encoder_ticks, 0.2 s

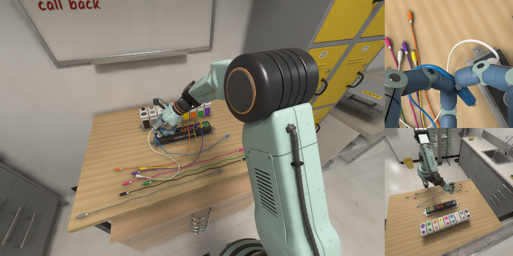R joints -3 26 95 54 52 28, 554 184 167, 18 64 -74, 55 -69 -46, 2, tips 0 -2 132, 12 8 132, -10 5 131. Torso joints 291. Base. Camera 49 184 647, 68 -23 -70, -32 -95 0
2019,2338,3131,2657,2636,2362,2,0,-2,132,12,8,132,-10,5,131,291,0,0,2048

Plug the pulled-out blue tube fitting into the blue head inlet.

2049,2398,3094,2814,2630,2384,0,0,3,128,5,3,127,-4,2,127,291,0,0,2048
